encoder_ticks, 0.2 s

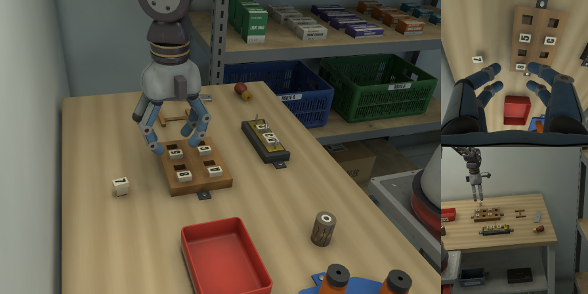R joints 23 26 105 -1 50 150, 790 -210 910, -2 0 -100, -99 -13 2, 44, tips 18 -30 146, 18 30 146, -18 30 146, -18 -30 146. Torso joints 333. Base. Camera 913 366 1299, -29 -77 -57, -95 31 6
2312,2342,3245,2039,2615,3754,44,18,-30,146,18,30,146,-18,30,146,-18,-30,146,333,0,0,2048

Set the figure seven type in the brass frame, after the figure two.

2281,2400,3149,2045,2647,3765,44,18,-30,146,18,30,146,-18,30,146,-18,-29,146,333,0,0,2048
